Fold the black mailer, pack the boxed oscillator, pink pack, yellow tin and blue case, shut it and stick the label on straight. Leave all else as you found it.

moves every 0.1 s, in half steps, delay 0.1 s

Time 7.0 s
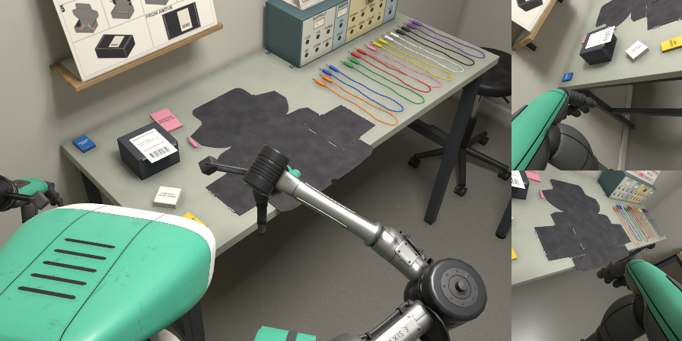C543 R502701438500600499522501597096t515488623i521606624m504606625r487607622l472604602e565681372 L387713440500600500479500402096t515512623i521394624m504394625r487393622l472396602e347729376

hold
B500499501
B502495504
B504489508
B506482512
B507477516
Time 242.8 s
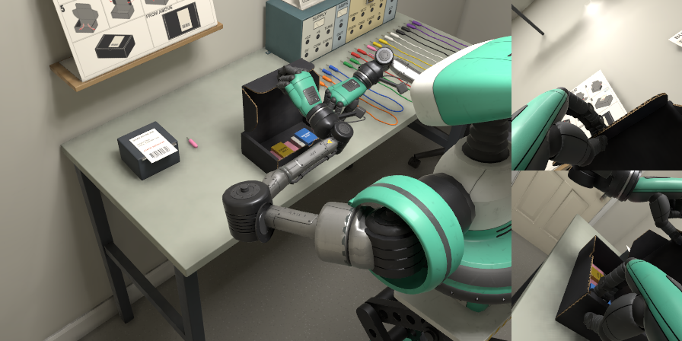C543 R548740551465592485427463443005t515532624i524552626m506553625r490542556l478542551e647723528 L512700547441528576518596478000t516458623i523445625m509445626r490458556l478458551e492703437

L484534526513502511500i499509497
L495516511501500502500
L512492489486500491500
L524472475473500480500
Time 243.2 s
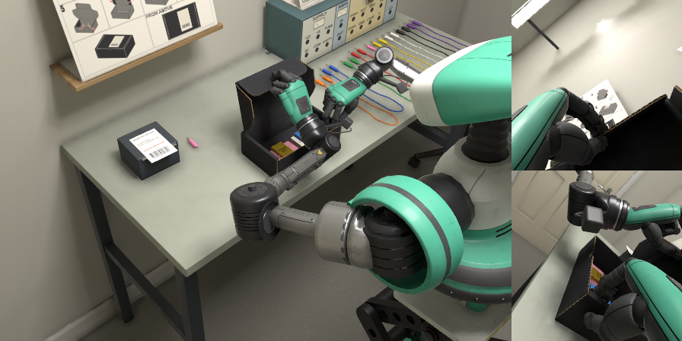C543 R548740551465592485427463443005t515532624i524552626m506553625r490542556l478542551e647722528 L508704551439513578508599490000t515459624i524445625m509444627r490457556l478458551e495706440

L530460466467500475500
Rt503518494i497490496m499494497 L528458467468500476500t502483493i498506498m497512495e483472487
Rt501506499i499496499m500498499 L519472479478500486500t501494498i500502500m499503499
Rt500499500i500501500m500501500 Lt500501500i500499500m500498500
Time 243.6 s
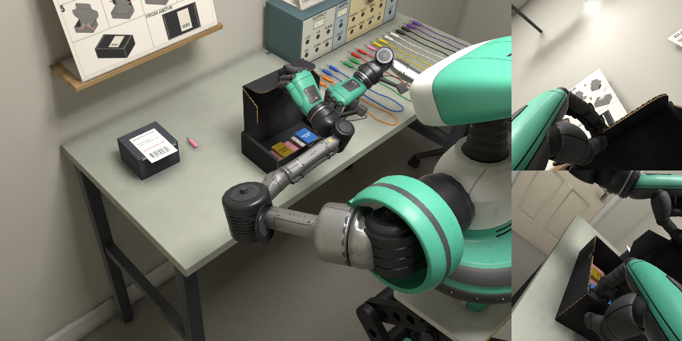C543 R548740551465592485427463443005t515532624i524552626m506553625r490542556l478542551e647723528 L513698545443536574523593472000t516459624i524445625m508445626r490457556l478458551e492702436

Rt500499500i500501500m500501500 L502500499t500502500i500499500m501497500
Rt500499500i500503500m500502500 Lt500502500i500498500m501497500
Rt500499500m500502500 Lt500503500i500498500m501497500
Rt500495500i500508500m500507500r500499502l500499501 Lt500506500i500494499m500494499r500501501l500501501
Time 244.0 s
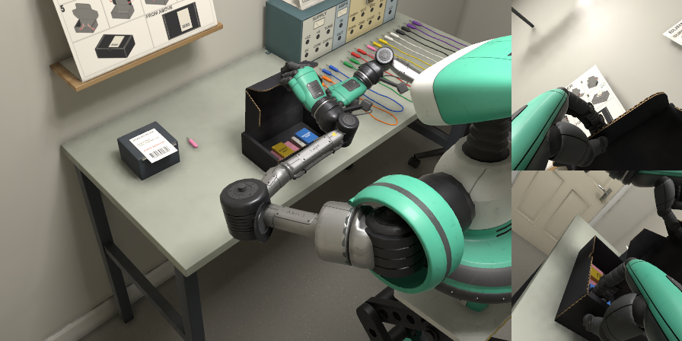C543 R548740551464592485427462443010t515530624i524554626m506555625r490542556l478542551e647722528 L514697544444540572525591468003t515460624i524443626m509442627r490457556l478458551e491701436

Rt500490499i500514499m500512500r500497503l501497503 Lt500510501i500488500m499492499r500502504l500501504
Rt501492499i500512499r500498506l500499504 Li500489499m498494499r500501504l500501503
Rt500497500l500499503 Li500495500m498497500r500501507l501502504
Rt500502500l500500505 Lt500503500i500502500l501502503
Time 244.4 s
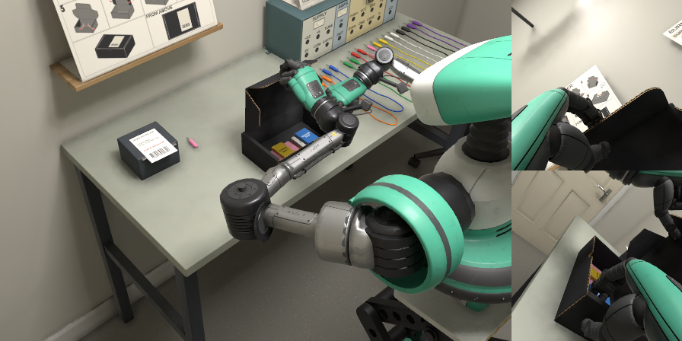C543 R548740551464592485427462443029t515522624i524566625m506566625r490540559l478540553e647722528 L514697544444540572525591468021t515469625i524432626m508435626r490459559l478460554e491701436

Rt500504500m500501500r500500502 Lr500501505l501501503
R500494500t500503500r500500502l501500504 L503496498499500498500t500503500i500501500m499499500r500500502
R500470500r500500502 L513484483493500493500t500504500i499497500m499497500r500500502l501500502
R501444502500502500500r500500502 L522466472486500488500t500502500i499499500m499498500l500500502
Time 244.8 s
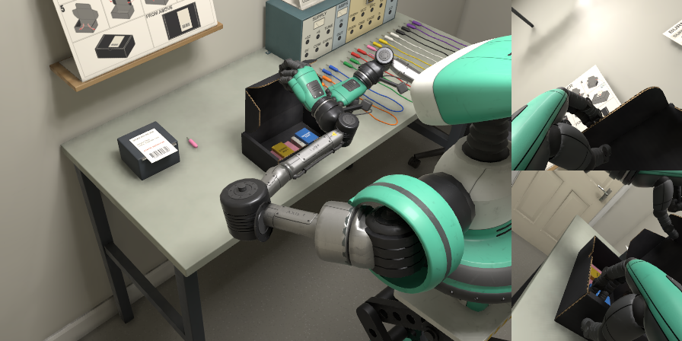C543 R548740551464592485427462443029t515525624i524568625m506568625r490540563l478539558e647722528 L515697544444541572525591468023t515472625i524434626m507434626r490460565l479461558e491701436

R513442511499512496500r500500502 L511452482478500484500t500507500i500494500m500494500
R521458522495522489500 L495448504470500480500i500494500m500494500e499462516
R529478533492530486500 L480446527468500476500t500506500e503454525
R533490538491534484500 L473450537468500476500t500501500i500499500m500500499e508456529
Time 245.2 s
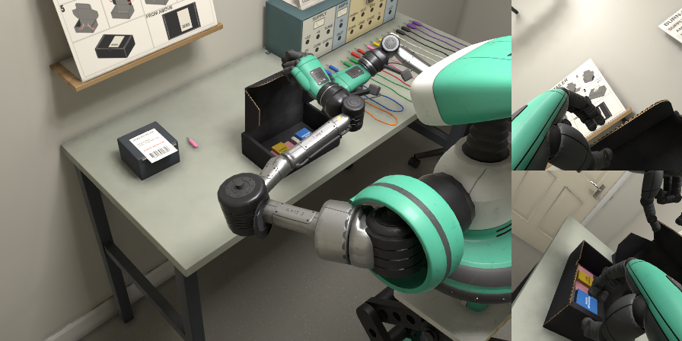C543 R550730553466593486422464449028t515525624i524568625m506568625r490540565l479540559e648719530 L517690541449557565535582455035t515478625i524428625m506428626r490460566l478461559e490696437

R535496539491536484500 L469464540468500476500t500504500i500496500m500496500e514462529
R534496537491536484500 L471476536470500475500m500496500e517466530
R534498537491534484500 L472488533470498475500m500496500
R533496538491534484500 L473494532472498478500i500499500
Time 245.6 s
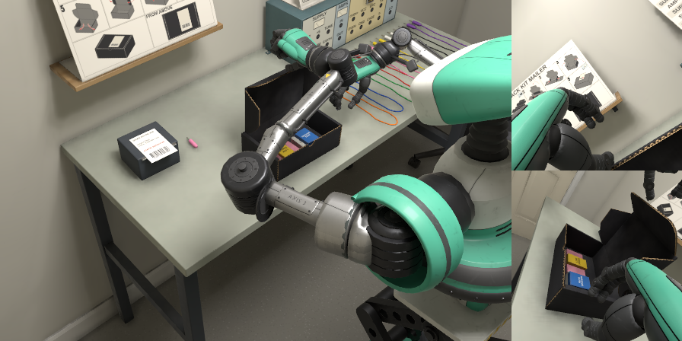C543 R557728561473596487409471472028t515525624i524568625m506568625r490540566l479540559e655716531 L512683548461578550547563439043t515482625i524424626m506424626r490460566l478461560e493688443

R533496538493534483500 L484498522481500487500
R530496535493532483500e524474505
R521498522495522489500
R509498509
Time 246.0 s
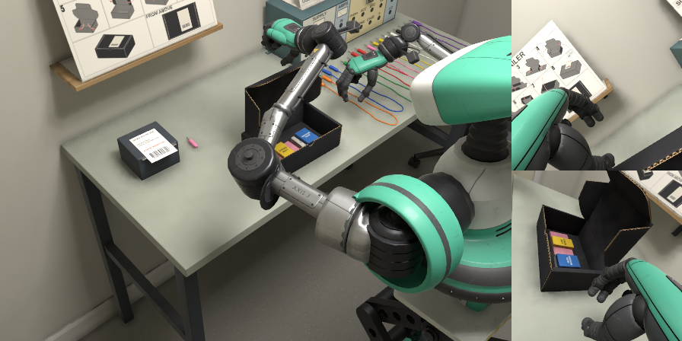C543 R564728568481597486402481496028t515525624i524568625m506568625r490540566l479540559e660712531 L509683552470588538553548431046t515483625i524423626m506423625r490460566l478461560e496685447

L499498498
hold
hold
hold
hold
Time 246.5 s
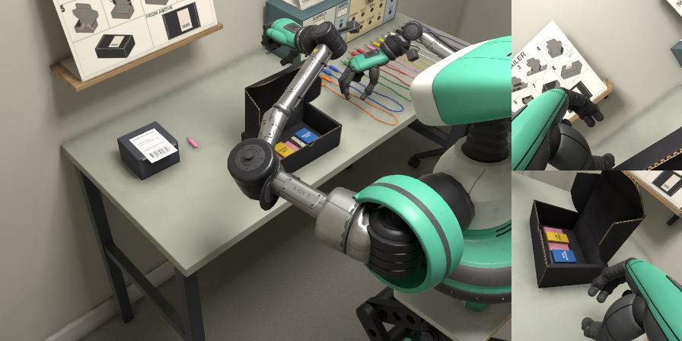C543 R565728569483597486402483500028t515525624i524568625m506568625r490540566l479540559e661711532 L509683552470587538553549431046t515483625i524423626m506423625r490460566l478461560e496685447

hold
R499500498 L499500498
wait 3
R489500523492512496500t500504500i500496500m500495500 L498514501489498491500
R478502548487522492500 L497530502477496482500
R471504563483528490500t500504500i500495500 L500540500475498479500
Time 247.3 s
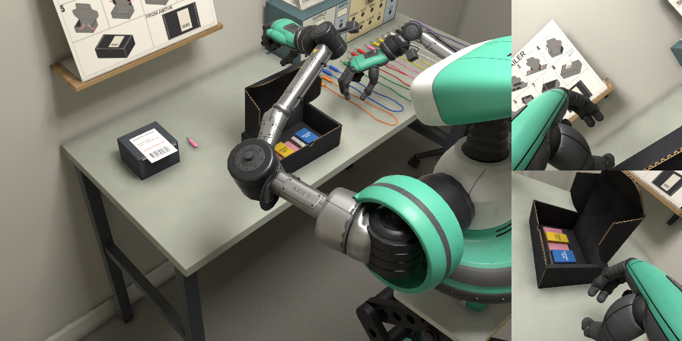C543 R565728571483597485401483503027t515526624i524568625m506567625r490540566l479540559e660711532 L508684551472589536555546430046t515483625i524423626m506423625r490460566l478461560e496685447

R469506562483530490500t500503500i499495500m500495500 L504542495480498482500
R464506556483530490500t500503500i500495500m500495500 L506540491482500486500
R457506546486530491500t500503500i500495500m500495500 L507540490485500489500t500501500
R448508538486530491500t500503500i500495500m500495500 L511542485485500489500
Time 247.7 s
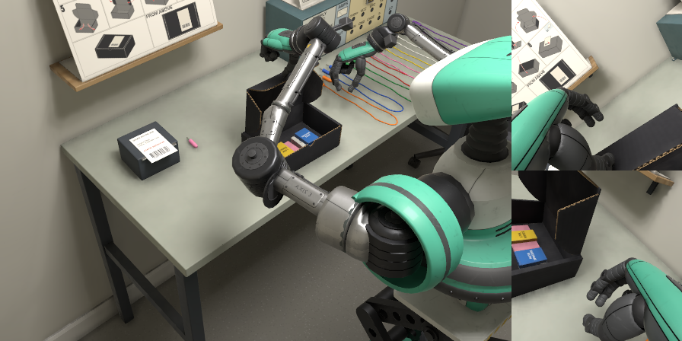C543 R558729583486596475403492524016t515530624i524561625m506561625r490540566l479540559e647709536 L509692550483596521560527425045t515483625i524423626m506423625r490460566l478461560e498686450

R439510532485532493500t500504500i500495500m500495500 L516544478486500491500e496512495
R428514523485532493500i500495500m500495500 L525542470t499502500
R422516515486532495500t500504500i500495500m500495500 L529536462499500498500
R414516508486532495500t500504500i500495500m500496500 L534532455505500504500
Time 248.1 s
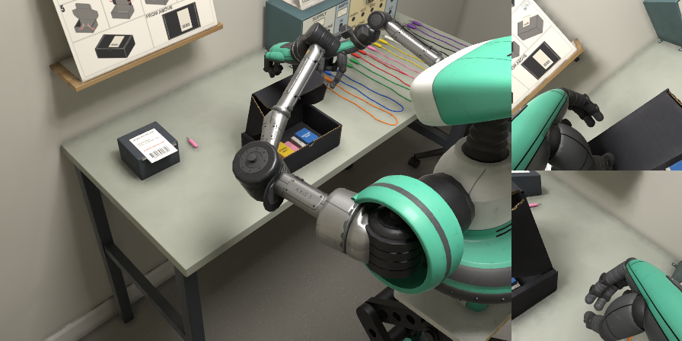C543 R547731589485593467410501544006t515534624i524556625m506555625r490540566l479540559e633706538 L513700546490599513561517423045t515483624i524423626m506423625r490460566l478461560e498689449

R420514506486530495500t500504500m500497500 L538530453511500509500
R446508504493520497500t500504500 L539530452517500513500
Rt500504500 L538534453521500515500
R498500501t500504500 L535542457519500516500
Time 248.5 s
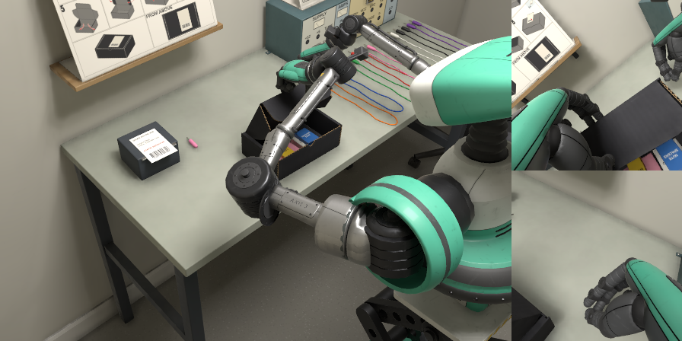C543 R532734590481590461420509560000t515539624i524551626m506551625r490540566l479540559e619702536 L520706537484597520561525425047t515484624i524422626m506422625r490460566l478461560e495695444

R502500499500500500500t500502499i499498499m500499499 L532544462519500516500e489524471
Rt500509497i498495498m500495498r500500499l500500499 L520530476i500502500
Rt501516493i497491496m499492495r500500497l500500497 L507512490505502504500m500501500
Rt501509497i499495498m500496498l501500497
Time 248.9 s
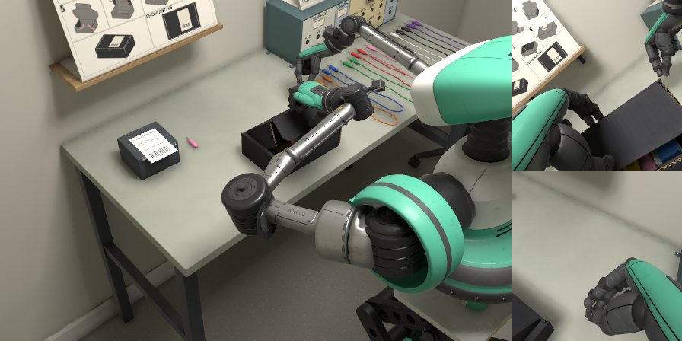C543 R531734590481590462421509560000t515541624i524550625m506550625r490540566l479540559e619702536 L525714530475592531557540429048t515485624i524422626m506422625r490460566l478461560e492700438

Rt500502499i500498499m500499499r500500497 Lm500502500
Ri500499500r500500497l500500498 Lt500499500
Rm500499500l500500498 Li500502499
R495500494500502500500r500501498l500501498 Lt500497500
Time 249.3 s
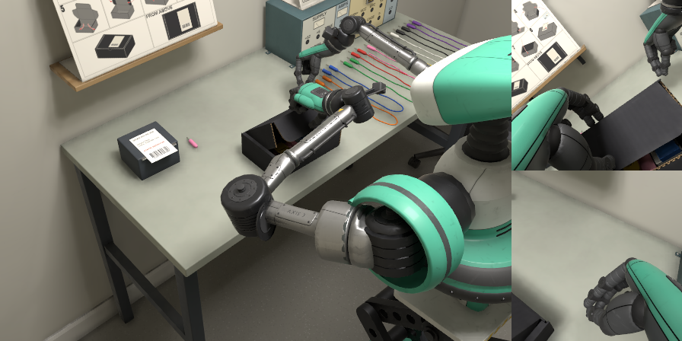C543 R531734590481590462421509560000t515541624i524550625m506550625r490540562l479540556e619702536 L525714530475591532557540428048t515485625i524422626m506423626r490460566l478461560e492700438

R469506471496508501500 Lt500495499i500503499m500503499
R439512443490514500500 L502502499500498500500t500492499i499504500m500504499r500500498l501499499
R420516424487518499500l500500501 L502504499r500500497l501499498
R418516421489518498500 Lt501494499i500504500m500504499
